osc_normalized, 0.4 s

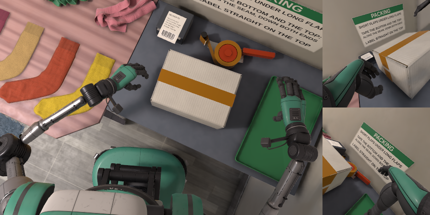R 448 -508 191, 42 3 -91, 90 7 42, 96, tips 15 -23 117, 21 116 118, 4 117 119, -12 118 116, -28 112 97. L 498 -29 86, 7 -46 -89, -81 49 -32, 29, tips 15 -24 124, 21 -69 125, 4 -68 125, -13 -70 122, -27 -71 109. Base. Camera 269 -131 1199, 12 2 -99, 8 -100 -1

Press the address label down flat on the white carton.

[0.000, 0.000, 0.000, 0.000, 0.000, 0.000, -1.00, 0.000, 0.000, 0.000, 0.000, 0.000, 0.000, 0.000, 0.000, 0.000, 0.000, 0.000, 0.000, 0.000, 0.000, 0.000, 0.073, 0.115, 0.016, 0.150, -0.388, -0.164, 0.54, 0.000, 0.003, -0.003, 0.000, 0.016, 0.001, 0.000, 0.013, 0.001, 0.000, 0.021, 0.000, 0.000, 0.010, 0.000, 0.000, 0.000, 0.000]
